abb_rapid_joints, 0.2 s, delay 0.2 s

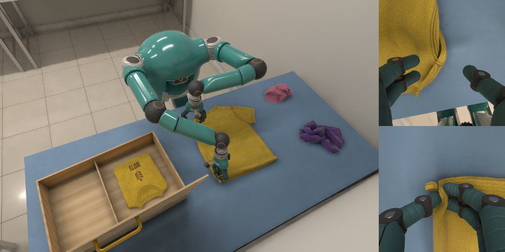R joints 120 29 -95 58 -92 66 57, 688 -14 28, 33 -2 -94, -94 -2 -33, 0, tips 0 -8 142, 12 9 144, -12 9 144. L joints 128 41 -82 115 -77 83 -9, 372 -16 102, 1 2 -100, -34 -94 -2, 55, tips 0 36 145, 12 -36 146, -12 -36 146. Torso joints 383. Base. Camera 968 -374 1030, -50 28 -82, 42 90 5
T_ROB_R: MoveAbsJ [120.3,29.4,-95.1,58.5,-91.7,66.3,56.9], vmax, fine, tool0;
T_ROB_R: g_MoveTo 0.1;
T_ROB_R: Set_thumb [0.0,-8.0,142.5];
T_ROB_R: Set_index [11.5,9.1,144.4];
T_ROB_R: Set_middle [-11.5,9.3,144.4];
T_ROB_L: MoveAbsJ [127.9,41.0,-82.1,115.3,-77.4,82.7,-9.1], vmax, fine, tool0;
T_ROB_L: g_MoveTo 55.4;
T_ROB_L: Set_thumb [0.0,36.4,145.3];
T_ROB_L: Set_index [11.5,-36.2,146.4];
T_ROB_L: Set_middle [-11.5,-36.1,146.2];
Set_torso [382.8];
Set_base [0.0,0.0,0.0];

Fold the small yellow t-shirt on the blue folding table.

T_ROB_R: g_MoveTo 0.0;
T_ROB_R: Set_thumb [0.0,14.3,129.2];
T_ROB_R: Set_index [11.5,-8.8,135.5];
T_ROB_R: Set_middle [-11.5,-9.1,135.6];
T_ROB_L: MoveAbsJ [125.6,41.4,-83.2,119.4,-81.2,81.9,-16.1], vmax, fine, tool0;
T_ROB_L: g_MoveTo 41.8;
T_ROB_L: Set_thumb [0.0,27.2,143.9];
T_ROB_L: Set_index [11.5,-28.2,145.5];
T_ROB_L: Set_middle [-11.5,-28.2,145.3];
Set_base [-0.1,0.0,0.0];
